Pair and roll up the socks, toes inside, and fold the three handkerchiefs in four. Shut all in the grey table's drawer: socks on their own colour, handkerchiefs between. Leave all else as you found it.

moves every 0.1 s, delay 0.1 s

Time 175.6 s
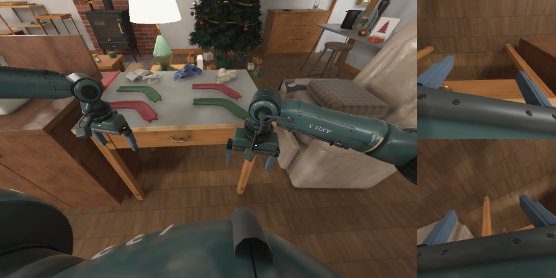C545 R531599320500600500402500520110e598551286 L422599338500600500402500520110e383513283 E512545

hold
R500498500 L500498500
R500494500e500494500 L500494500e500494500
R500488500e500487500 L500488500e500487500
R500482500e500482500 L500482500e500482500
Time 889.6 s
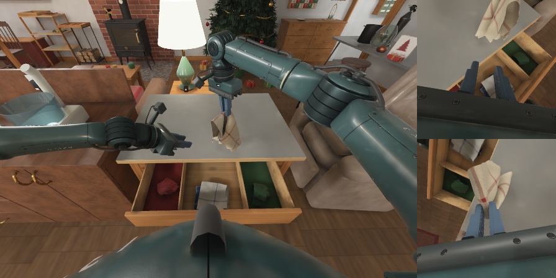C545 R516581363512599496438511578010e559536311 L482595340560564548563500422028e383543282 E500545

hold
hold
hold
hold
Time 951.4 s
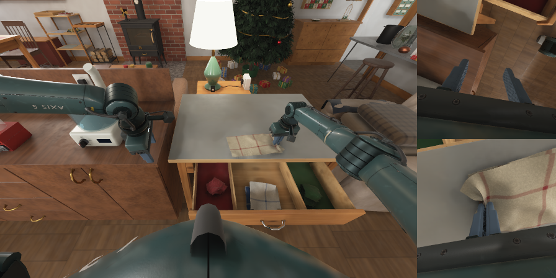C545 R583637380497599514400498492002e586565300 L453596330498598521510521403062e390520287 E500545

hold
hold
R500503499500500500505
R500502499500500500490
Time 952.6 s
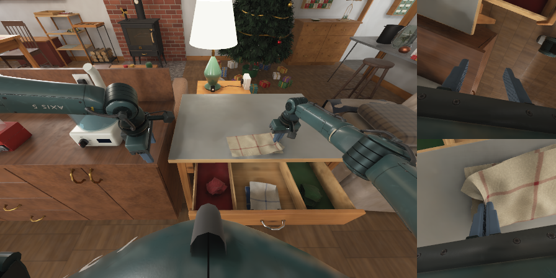C545 R581631380497599514400498492002e590564299 L453596330498598521510521403062e390520287 E500545

R498493500
hold
hold
hold
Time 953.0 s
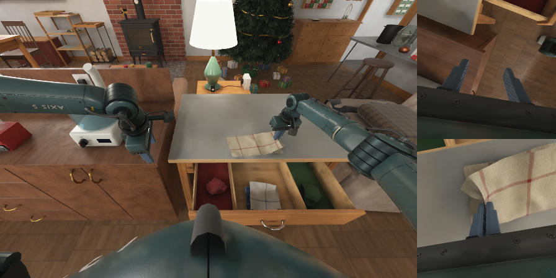C545 R581628380497599514400498492002e591563298 L453596330498598521510521403062e390520287 E500545

R502507499498500502500
R503514497497501503500
R503517496498501503500
R503516496498501502500
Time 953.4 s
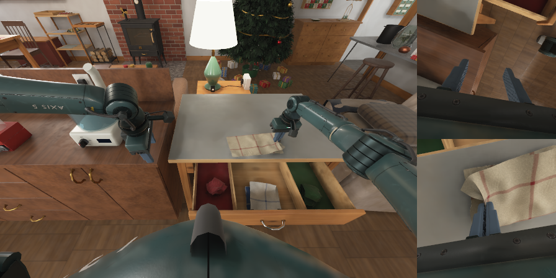C545 R581632379494599511400495493002e589564299 L453596330498598521510521403062e390520287 E500545

R502512498499500502500
R500507500
R501504500500500500500
R501503500
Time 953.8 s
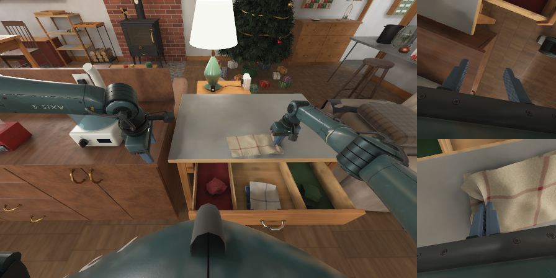C545 R582636378492599510400493494002e587566299 L453596330498598521510521403062e390520287 E500545

hold
R500501500
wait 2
R500501500
R500502500
R500503500
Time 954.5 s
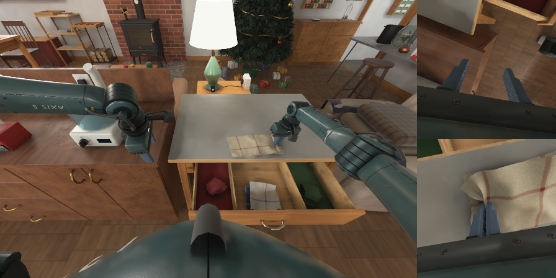C545 R582637378492599510400493494002e586566300 L453596330498598521510521403062e390520287 E500545

hold
hold
R502502500500500500528
R505502500
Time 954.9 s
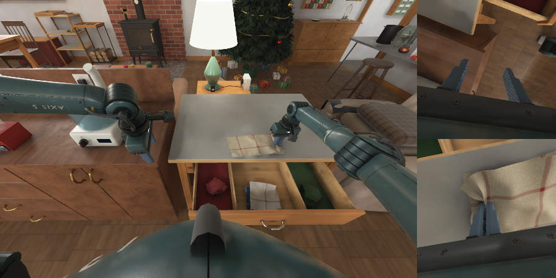C545 R582637379492599510400493493002e586566300 L453596330498598521510521403062e390520287 E500545

R506502500
R506502500
hold
hold
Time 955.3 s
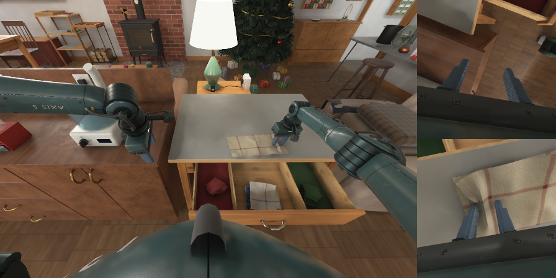C545 R584637379492599510400493493030e586565300 L453596330498598521510521403062e390520287 E500545

hold
R501502499500500498500
R501503499500501495500
R501503499500501494500
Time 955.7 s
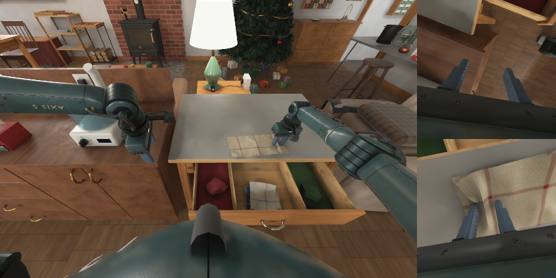C545 R585637379495599510400495493030e586565300 L453596330498598521510521403062e390520287 E500545

R501502500500500495500
R501502500500500497500
hold
hold
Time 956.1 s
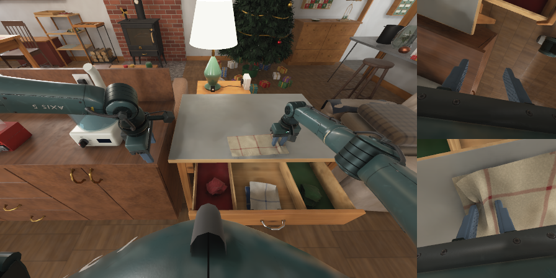C545 R585637379501599510400501494030e586566300 L453596330498598521510521403062e390520287 E500545

R503502500500500500511
R505502500
R505502500
hold
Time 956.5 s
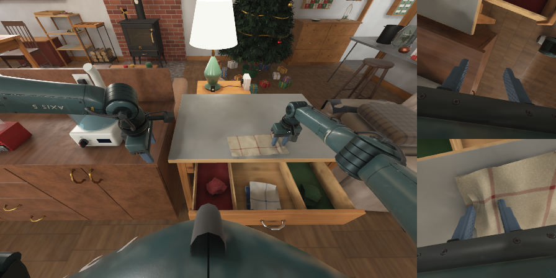C545 R586637379500599511400501494041e586565300 L453596330498598521510521403062e390520287 E500545

hold
R501503499500500500500
R501504499500500501500
hold
hold
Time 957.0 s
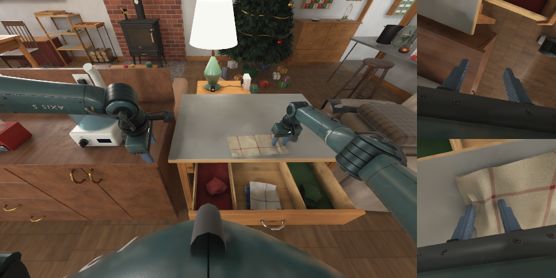C545 R586637379499599511400500494041e586565300 L453596330498598521510521403062e390520287 E500545

R499504500500500500495
hold
R498504499499500500495
R497504499
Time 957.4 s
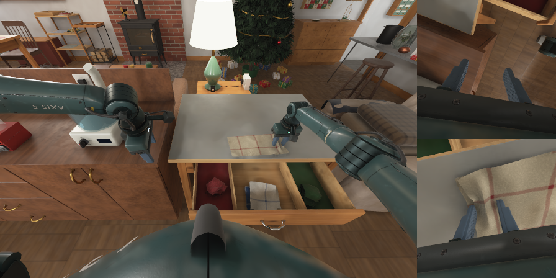C545 R586637379499599511400500494036e586566300 L453596330498598521510521403062e390520287 E500545

R497504499500500500495
R497504499
R497504499500500501495
hold
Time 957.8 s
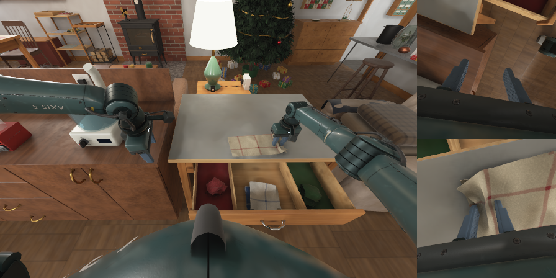C545 R585637379499599511400500494028e586566300 L453596330498598521510521403062e390520287 E500545

R497504499500500500495
R496504499
R497504499499500501495
R497504499
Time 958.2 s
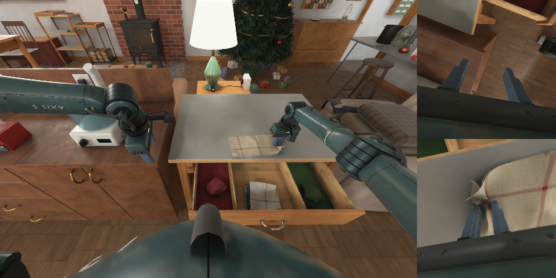C545 R584637379499599511400500494019e587566299 L453596330498598521510521403062e390520287 E500545

R496504499500500500495
R496504499500500500500
R497504499500500501497
R497504499
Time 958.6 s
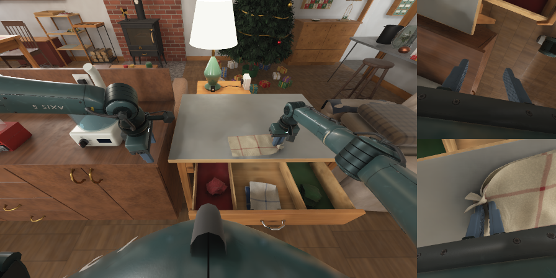C545 R583637379499599511400499494010e586566300 L453596330498598521510521403062e390520287 E500545

R497504499500500500497
hold
hold
R500504499499500501500
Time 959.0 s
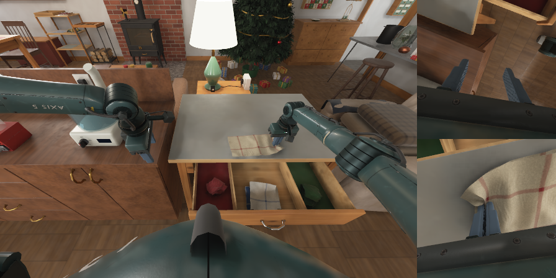C545 R582637379499599511400499494002e587566299 L453596330498598521510521403062e390520287 E500545

hold
R500504499500500500505
hold
hold
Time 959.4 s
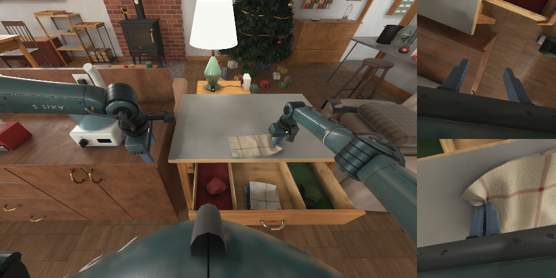C545 R582637379498599511400499494002e586566299 L453596330498598521510521403062e390520287 E500545

R500503499499500503500
R499502499499499505500
hold
hold
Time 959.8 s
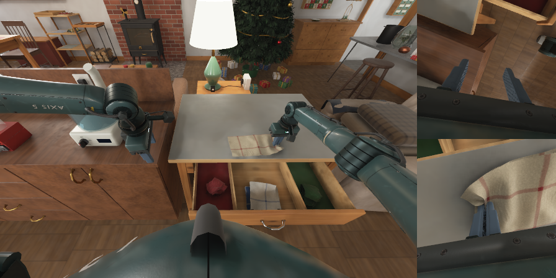C545 R582637379495599510400495494002e586566299 L453596330498598521510521403062e390520287 E500545

R503502499500500501539
R506502499
R509502499
R509502500
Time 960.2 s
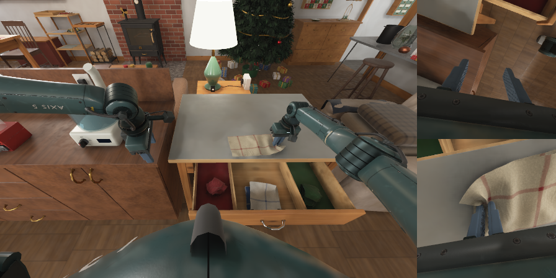C545 R583637378493599511400494493012e587566299 L453596330498598521510521403062e390520287 E500545

R508502500
R507502500
hold
R502502499
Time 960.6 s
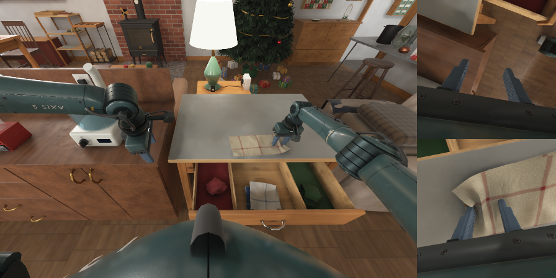C545 R586637379493599510400494493041e586565300 L453596330498598521510521403062e390520287 E500545

hold
hold
hold
R501498500499501499500
R501493500500501497500
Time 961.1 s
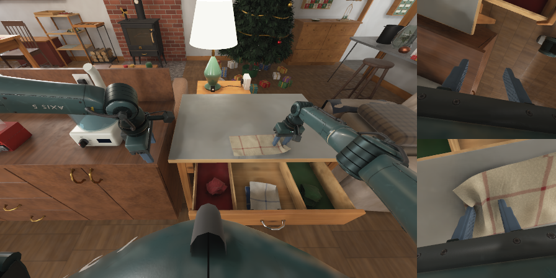C545 R586637378493599511400494493041e587565299 L453596330498598521510521403062e390520287 E500545

R501490502
R504491502500500499500
R504493504
R504495504
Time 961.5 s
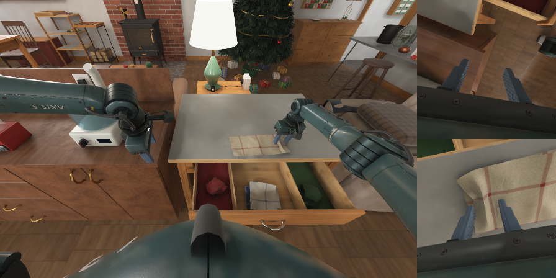C545 R587633379496599510400497494041e588564299 L453596330498598521510521403062e390520287 E500545

R503497502
R501498500500500499500
R500500500
hold
